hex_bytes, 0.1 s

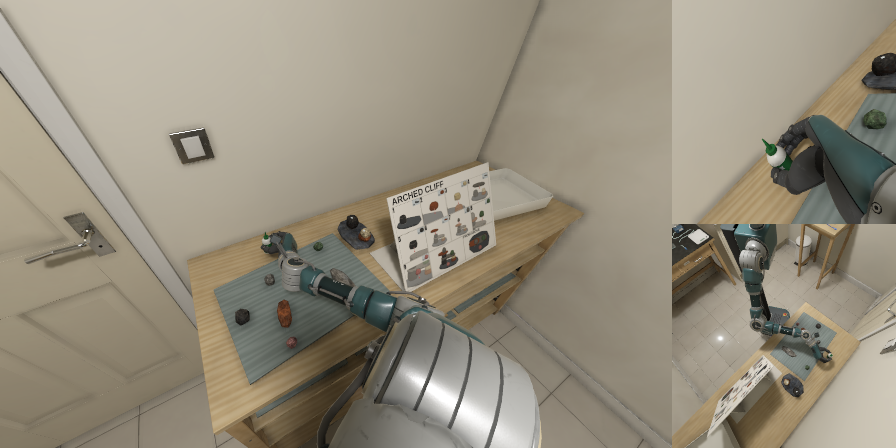R -226 611 596, -82 39 42, 46 1 89, 25, tips 15 26 124, 23 65 125, 6 66 125, -10 43 56, -22 41 51. Base. Head -57 41. Camera 670, 0 66 75, 100 0 0

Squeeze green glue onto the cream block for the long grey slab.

7DB8068068057D980AE5D800800800800800800800800800800800800800800800800800800800800
